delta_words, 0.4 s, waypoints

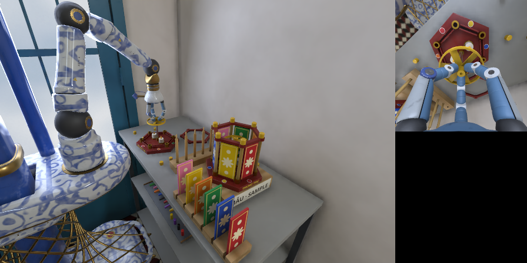R -210 389 906, 0 100 0, 48 0 88, 15, tips 0 -15 146, 13 8 146, -15 8 146. Base. Camera 542, 1 46 89, 100 -2 0

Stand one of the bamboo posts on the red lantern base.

R open 12t500494500i504503500m495503500 B500500500
